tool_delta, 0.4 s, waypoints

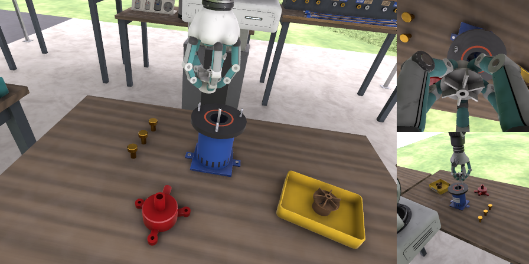R 41 240 512, -1 100 0, 69 0 -72, 32, tips 0 -25 145, 23 -7 145, 13 19 146, -14 19 146, -25 -7 146. Base. Camera 475, 4 60 80, 100 -7 0

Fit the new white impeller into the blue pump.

R517532533499501500486t500522487i470512479m480469474r521472476l534510477 B500500500
